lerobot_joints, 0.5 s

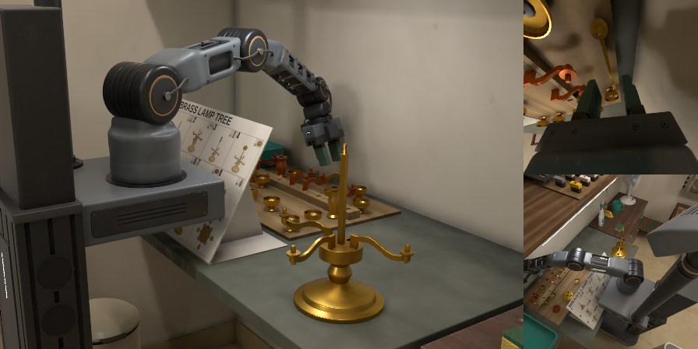R joints -21 73 47 -22 61 121, 666 168 88, 15 -30 -94, 99 3 14, 35. Torso joints 575. Base. Camera -419 -1150 533, 53 80 -28, 84 -55 1
{"j1.pos": -21.1, "j2.pos": 72.5, "j3.pos": 46.8, "j4.pos": -22.1, "j5.pos": 60.8, "j6.pos": 121.3, "grip.pos": 37, "t1.pos": 575.3, "forward.pos": 0.0, "left.pos": 0.0, "turn_left.pos": 0.0}

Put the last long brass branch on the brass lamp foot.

{"j1.pos": -21.4, "j2.pos": 77.7, "j3.pos": 38.3, "j4.pos": -21.5, "j5.pos": 63.6, "j6.pos": 120.1, "grip.pos": 37, "t1.pos": 575.4, "forward.pos": 0.0, "left.pos": 0.0, "turn_left.pos": 0.0}
